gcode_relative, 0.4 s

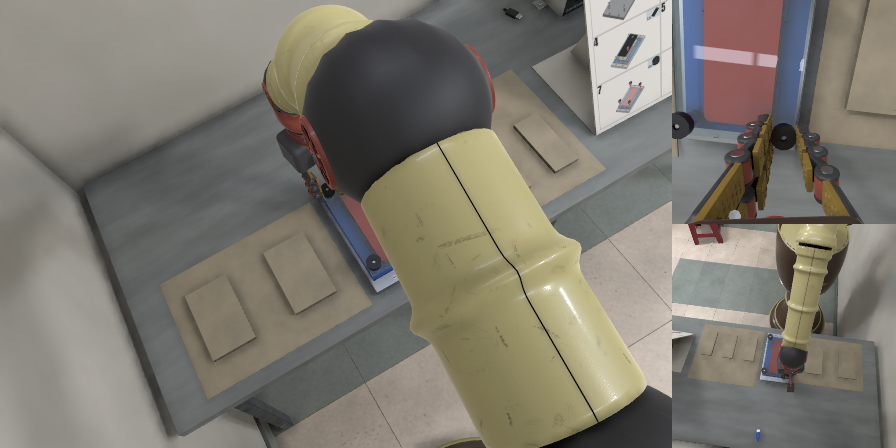R 601 -348 66, 0 0 -100, 31 95 0, 23. Base. Camera 236 -27 900, 33 -29 -90, -82 -55 -13

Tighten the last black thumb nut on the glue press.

G91 G1 X0.1 Y0.3 Z0.3 A0.0 B0.0 C0.0 S35.6
